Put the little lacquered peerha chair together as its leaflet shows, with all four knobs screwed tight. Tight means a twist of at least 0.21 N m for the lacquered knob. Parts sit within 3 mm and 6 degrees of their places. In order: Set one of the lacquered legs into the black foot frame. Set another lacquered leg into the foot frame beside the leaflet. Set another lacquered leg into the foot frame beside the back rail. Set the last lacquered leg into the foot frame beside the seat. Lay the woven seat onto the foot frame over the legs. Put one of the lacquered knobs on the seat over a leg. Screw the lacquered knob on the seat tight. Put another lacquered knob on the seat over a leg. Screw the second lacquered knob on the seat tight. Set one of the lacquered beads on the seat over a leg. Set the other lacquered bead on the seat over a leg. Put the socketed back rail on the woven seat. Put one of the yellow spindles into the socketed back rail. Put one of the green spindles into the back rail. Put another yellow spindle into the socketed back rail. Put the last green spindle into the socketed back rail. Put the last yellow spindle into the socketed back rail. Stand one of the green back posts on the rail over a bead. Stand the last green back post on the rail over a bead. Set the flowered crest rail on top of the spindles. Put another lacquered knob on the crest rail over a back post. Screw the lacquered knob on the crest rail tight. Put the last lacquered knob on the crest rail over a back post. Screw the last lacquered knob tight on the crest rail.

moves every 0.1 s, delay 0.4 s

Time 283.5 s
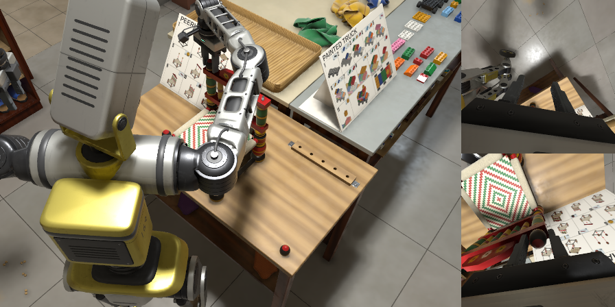C551 R487719516500600499438501578040e515662450 L350706465500600500502500600054e312664405

R500500500500553500500
R500500501500555500500
R500501501500555500500e499496499
R500501501500555500500
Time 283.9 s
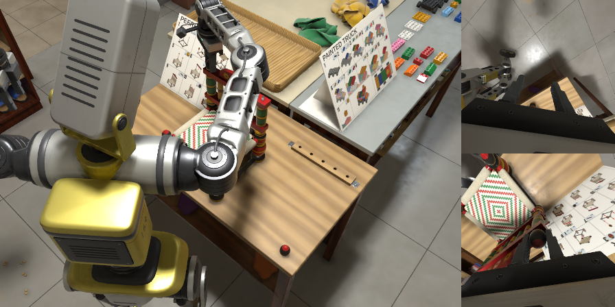C551 R487719516500600499481501598030e515661450 L350706465500600500502500600054e312664405

R500501501500555500500
R500501501500555500500
R500501501500554500500e498497501
R500501501500554500500
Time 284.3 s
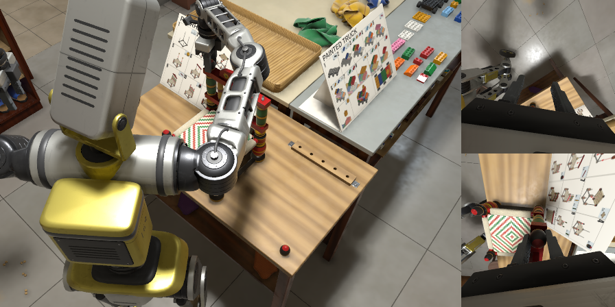C551 R487719516500600499557501582030e514660450 L350706465500600500502500600054e312664405

R500501501500555500500
R500501501500555500500e498497501
R501501501500555500500
R501501501500555499500
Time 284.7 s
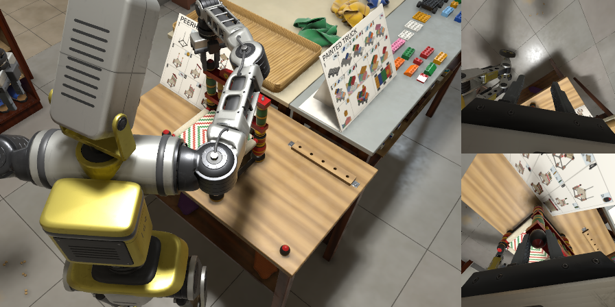C551 R487719516500600500599500516030e514660450 L350706464500600500502500600054e312664405

R501501501500555499500e497497501
R501501501500555500500
R501501501500555500500
R501501501499555500500e496496500
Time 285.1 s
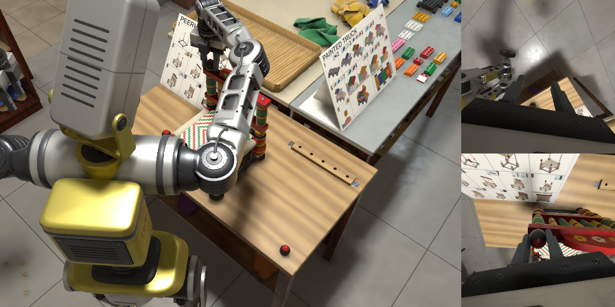C551 R487719516500600500580500440030e514659450 L350706465500600500502500600054e312664405

R501501501499555500500
R501501501500553499500
R501501501500546499500
R501501500500537499500
